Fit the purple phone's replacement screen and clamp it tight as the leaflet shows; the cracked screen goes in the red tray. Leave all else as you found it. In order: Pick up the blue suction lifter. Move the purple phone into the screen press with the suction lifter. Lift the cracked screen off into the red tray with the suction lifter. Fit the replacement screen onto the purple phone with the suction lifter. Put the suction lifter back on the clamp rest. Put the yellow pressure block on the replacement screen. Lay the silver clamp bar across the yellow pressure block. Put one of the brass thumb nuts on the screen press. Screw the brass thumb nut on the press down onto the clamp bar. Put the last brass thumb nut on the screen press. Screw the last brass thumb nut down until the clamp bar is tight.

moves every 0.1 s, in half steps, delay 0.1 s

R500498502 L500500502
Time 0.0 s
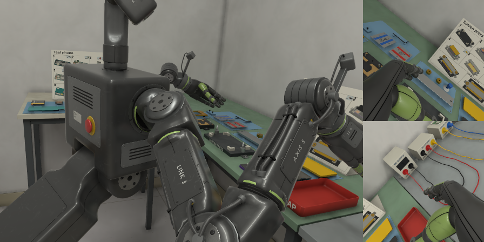C516 R593548398532549581581530450096t515488623i521606624m504606625r487607622l472604602e516568332 L543557530577547456458485411096t515512623i521394624m504394625r487393622l472396602e450591547

hold
Ri501500500r500489501l500498501
Ri502500500m501500500r500458494l502476507
Ri502500500m502500500r502437467l506446496
Rm502500500r503451448l507440468
Rl505463455
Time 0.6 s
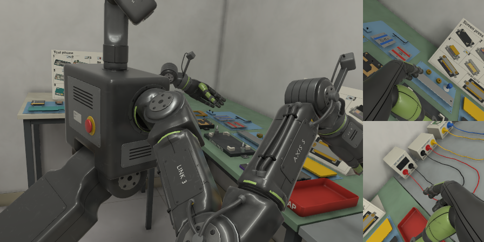C516 R593548398532549581581530450096t515488623i523605624m505606625r489549601l476561605e516568332 L543557530577547456458485411096t515512623i521394624m504394625r487393622l472396602e450591547

Rl501490466
Rl500500486
Rr500500495l500501494
Re494492496
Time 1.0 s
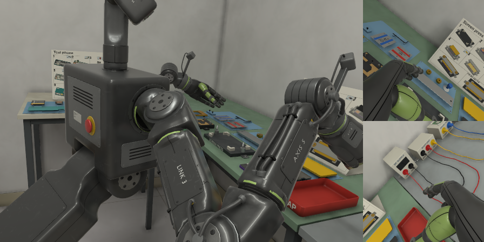C516 R593548398532549581581530450096t515488623i523606624m506606625r490540570l478538563e516568332 L543557530577547456458485411096t515512623i521394624m504394625r487393622l472396602e450591547

Re486480491
Re481472487
Re477468485
Re481472489 L498498502
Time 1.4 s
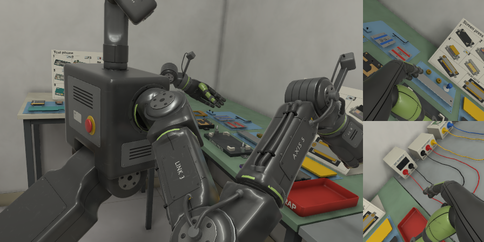C516 R593548398532549581581530450096t515488623i523606624m506606625r490540566l479539560e512562329 L543557530577547456458485411096t515512623i521394624m504394625r487393622l472396602e450591547

hold
hold
hold
hold
Re514524509
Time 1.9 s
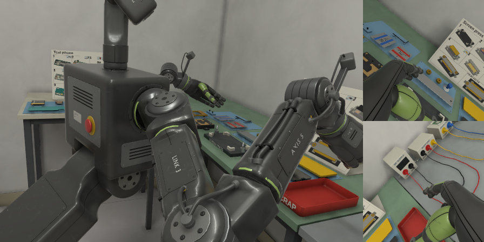C516 R593548398532549581581530450096t515488623i523606624m506606625r490540566l479539560e511560329 L543557530577547456458485411096t515512623i521394624m504394625r487393622l472396602e450591547

Re527540517
Re529542519
Re529538521
Re529538523
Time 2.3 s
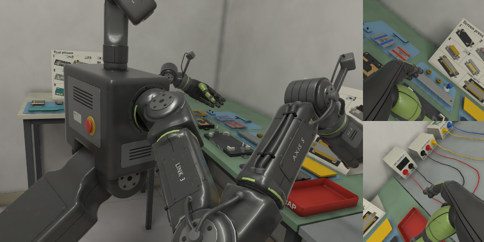C516 R593548398532549581581530450096t515488623i523606624m506606625r490540566l479539560e517569332 L543557530577547456458485411096t515512623i521394624m504394625r487393622l472396602e450591547

Re527536523
R498500504e529534525
Re529532527
Re529532529
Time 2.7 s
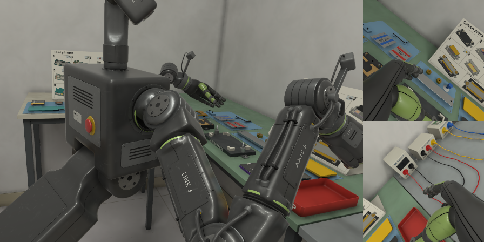C516 R593548398532549581581530450096t515488623i523606624m506606625r490540566l479539560e523577338 L543557530577547456458485411096t515512623i521394624m504394625r487393622l472396602e450591547

Re529530529
R500502506500498500500t500509501i500488501m500491500e525526527 L498500504502500500500
R505508512502496502500t500512501i500485501m500488500e513518517 L492496508506500502500
R509518522504490502500t500514501i501487500m500488500e498514510 L485494517512502505500
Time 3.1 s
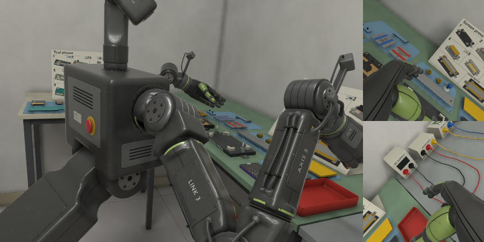C516 R594548398531549582582530451091t515493624i523598626m506601625r490540566l479539560e528582343 L542557530577548457458486410096t515512623i521394624m504394625r487393622l472396602e449590548

R518532539508482502500t500512500i501489500m500488500e492518508 L475490529520504509500
R523542557510476500500t500512500i500488500m500488500e492520510 L468488538529504513500
R528548575512470499500t500512500i500490500m500488500e499518512 L464486544533504514500
R526544589512466497500t500505500i500495500m500495500 L460484544535504514500
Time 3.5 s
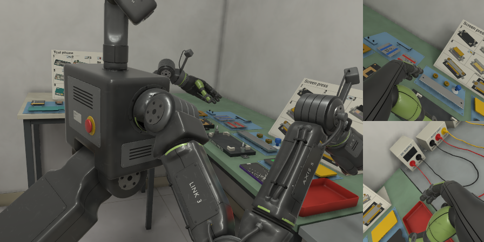C516 R597556408518544588587534465059t515509624i524581625m506585625r490540566l479539560e527586345 L537555537572560464457498410096t515512623i521394624m504394625r487393622l472396602e444583554

R523534599510464496500t500503500i500498500m500495500 L458484546535502514500
R515522605506464492500t500498500m500499500 L454484546533502516500
R509514608504464490500t500505499i500496499m500496499r500500499l500500499 L452484548531502519500
R503508610501466488500t500502500i500499500m500498500r500501500 L446482551533500518500
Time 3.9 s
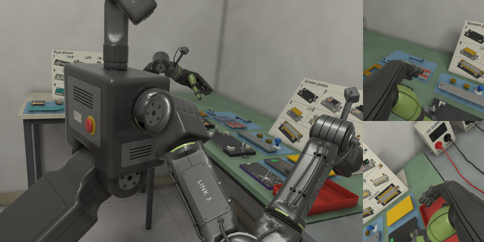C516 R601563429495538592594532492051t515513624i524578625m506580625r490540566l479539560e534583348 L527552547563575480454515412096t515512623i521394624m504394625r487393622l472396602e436575560

R497506610499466484500t500506500i500497500m500496500r500500499e556452507 L440480553533498518500
R491504609497466482500t500500501i500502500m500500501r500500501l501500500e561442509 L433480555531498519500
R489502603495468482500m500501500e563438517 L427478556527496519500
R487500595495470480500i500502500e560454531 L423478554525494521500
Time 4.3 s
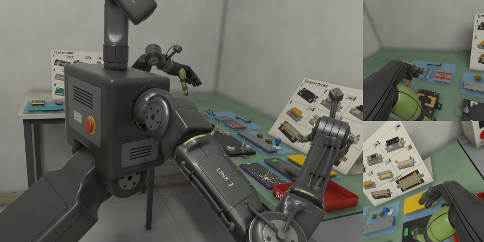C516 R599565452476541588596522516045t515517625i524577625m506577626r490540566l479539559e547572351 L513549559552585499452529417096t515512623i521394624m504394625r487393622l472396602e424567564

R486498587493472478500e552486546 L422480550523492519500
R484498583493474478500t500500499e549512564 L420480546521492519500
R482494581491474478500 L414482544517492517500
R480492581489474477500 L408480542515492517500
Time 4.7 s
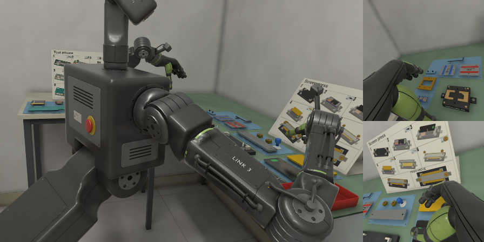C516 R596566470466550580593509535047t515516624i524578625m506578625r490540567l479539559e558572363 L496545570539590516452535420096t515512623i521394624m504394625r487393622l472396602e408559564

R480488575489476473500r500500499 L404484537513490517500
R481488567489478473500 L405486533511490515500e390442461
R486492547491482478500 L425492522507492512500
R491494530493488486500 L448494511504494508500e438468467
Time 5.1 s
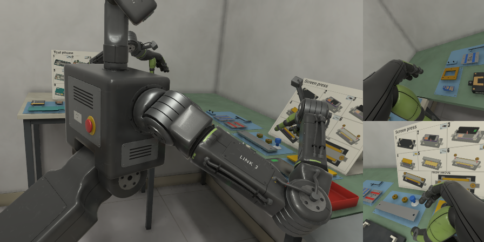C516 R592564485463563569586496550047t515516624i524578625m506578625r490540566l479539559e565574378 L475542579528592526454537419096t515512623i521394624m504394625r487393622l472396602e386548556

R495496522495492488500 L460494506502496504500e487520489
R497496522495492488500 L460496508502494504500e512554501
R495496524493492486500 L450498510502494504500
R494492532489488481500 L428498511500492506500
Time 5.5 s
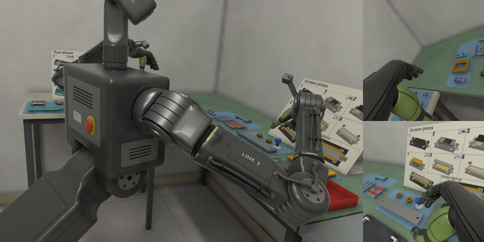C516 R591564490465569563582490557047t515516624i524578625m506578625r490540566l479539559e567573384 L466541580523593529455537418096t515512623i521394624m504394625r487393622l472396602e386557555

R492492538487484475500 L408500510500488508500e499556484
R496490538485484471500 L408500508500488508500e481536477
R498490532484484469500 L422500504500492508500e479520477
R503488528484486469500 L446498503498494506500e483512485
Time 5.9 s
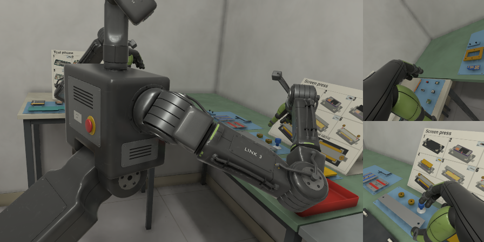C516 R590563497473581552572482567047t515516624i524578625m506578625r490540566l479539559e571570395 L448541583517594531459535416096t515512623i521394624m504394625r487393622l472396602e384567551

R509488524482488469500 L470498501500496504500e490504490
R513488517482490469500 L488498501500498502500e496500496
R517488511482490469500 Le498498498
R522486507480492469500
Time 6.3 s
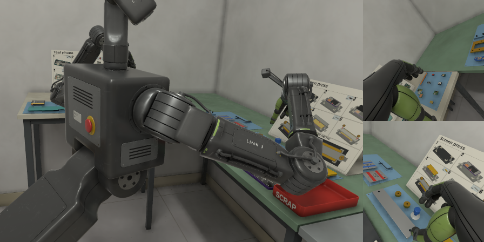C516 R593561502489591539561476576047t515516624i524578625m506578625r490540566l479539559e574564402 L442542583515594530460534415096t515512623i521394624m504394625r487393622l472396602e383568550

R526486503480492469500
R528492505480492469500
R529502513481494471500
R527520527479496475500
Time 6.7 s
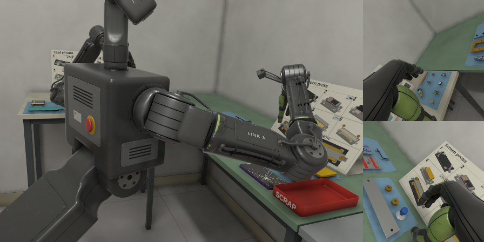C516 R599560503508597525550475583047t515516624i524578625m506578625r490540566l479539559e575559408 L442542583515594530460534415096t515512623i521394624m504394625r487393622l472396602e383567550

R522540539479498481500
R516552545482500491500
R510556546486500499500
R506554544490500502500
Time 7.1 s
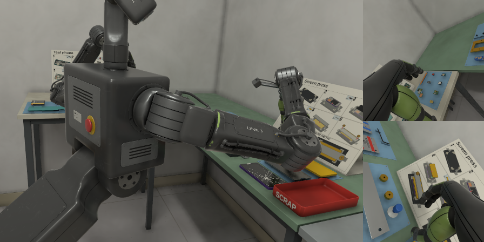C516 R604569511518598510547482587047t515516624i524578625m506578625r490540566l479539559e574559419 L442542583515594530460534415096t515512623i521394624m504394625r487393622l472396602e383567550

R504552540492502502500
R501538530494502502500
R501522518
R500508506498500500500
